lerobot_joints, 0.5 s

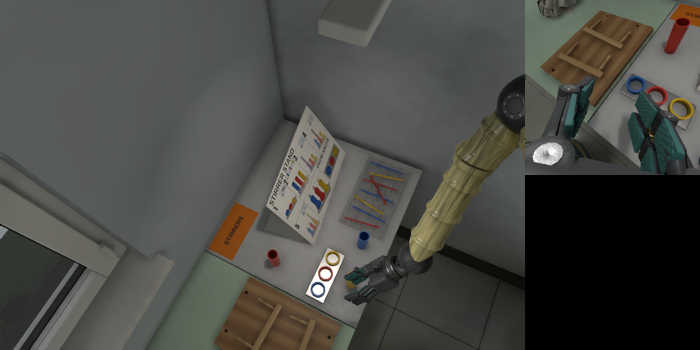R joints 123 45 5 132 -37 26 -21, 566 -246 175, 49 48 -73, 39 -87 -32, 56. Torso joints 803. Base. Camera 528 32 1467, 33 -34 -88, -86 -49 -13
{"j1.pos": 123.2, "j2.pos": 45.4, "j3.pos": 5.1, "j4.pos": 131.9, "j5.pos": -37.3, "j6.pos": 26.3, "j7.pos": -21.3, "grip.pos": 50, "t1.pos": 803.2, "forward.pos": 0.0, "left.pos": 0.0, "turn_left.pos": 0.0}

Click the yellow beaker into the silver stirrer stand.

{"j1.pos": 119.8, "j2.pos": 26.8, "j3.pos": 2.2, "j4.pos": 136.4, "j5.pos": -2.0, "j6.pos": 49.4, "j7.pos": -22.9, "grip.pos": 50, "t1.pos": 801.7, "forward.pos": 0.2, "left.pos": 0.0, "turn_left.pos": 0.0}
